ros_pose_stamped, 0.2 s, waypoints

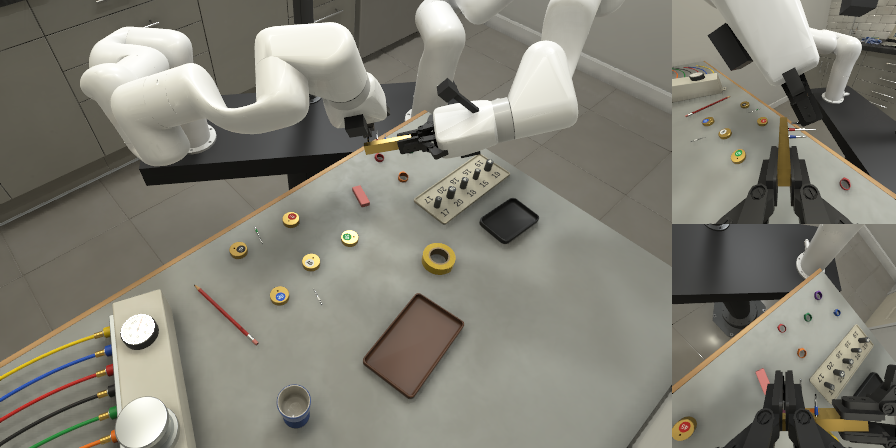R 404 81 176, -41 31 -86, 16 95 26, 2. L 447 163 167, -16 -93 -34, -98 17 0, 11. Camera 1107 -63 757, -63 8 -77, 12 99 0
right_pose: {position: {x: 0.4035, y: 0.0806, z: 0.1765}, orientation: {x: -0.049, y: -0.963, z: -0.147, w: 0.219}}
right_gripper: {position: 0.0023}
left_pose: {position: {x: 0.4474, y: 0.1626, z: 0.1672}, orientation: {x: 0.527, y: -0.628, z: 0.369, w: 0.439}}
left_gripper: {position: 0.0105}

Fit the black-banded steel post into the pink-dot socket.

right_pose: {position: {x: 0.4036, y: 0.0814, z: 0.1763}, orientation: {x: -0.053, y: -0.964, z: -0.148, w: 0.215}}
right_gripper: {position: 0.0000}
left_pose: {position: {x: 0.4474, y: 0.1627, z: 0.1675}, orientation: {x: 0.526, y: -0.627, z: 0.369, w: 0.440}}
left_gripper: {position: 0.0000}
